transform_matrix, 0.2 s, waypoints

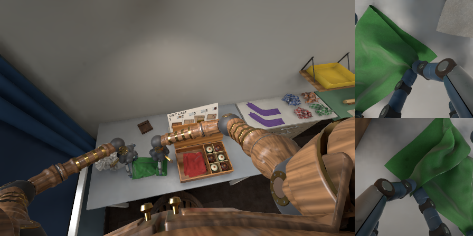R 468 47 79, 0 4 -100, 11 99 4, 0, tips 0 -9 179, 116 0 177, 0 10 179, -116 0 177. L 491 254 81, -1 -5 -100, 11 99 -5, 0, tips 0 10 178, 115 0 177, -3 -9 180, -115 0 177. Base. Camera 107 -11 1126, 55 -11 -83, -19 -98 0
right matrix: -0.994 0.114 0.002 0.468 0.114 0.993 0.043 0.047 0.003 0.043 -0.999 0.079; gripper: 0.000; thumb: 0.000 -0.009 0.179; index: 0.116 0.000 0.177; middle: 0.000 0.010 0.179; ring: -0.116 0.000 0.177
left matrix: -0.994 0.113 -0.013 0.491 0.113 0.992 -0.049 0.254 0.007 -0.050 -0.999 0.081; gripper: 0.000; thumb: 0.000 0.010 0.178; index: 0.115 0.000 0.177; middle: -0.003 -0.009 0.180; ring: -0.115 0.000 0.177
base: 0.000 0.000 0.000

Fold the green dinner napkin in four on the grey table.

right matrix: -0.992 0.128 0.011 0.480 0.129 0.990 0.064 0.049 -0.002 0.065 -0.998 0.061; thumb: 0.000 0.008 0.169; middle: 0.000 -0.013 0.164; ring: -0.116 0.000 0.176
left matrix: -0.992 0.127 -0.010 0.507 0.127 0.990 -0.063 0.256 0.002 -0.064 -0.998 0.059; gripper: 0.001; thumb: 0.000 -0.004 0.170; middle: 0.000 0.016 0.163; ring: -0.116 0.000 0.176
base: 0.000 0.001 0.000
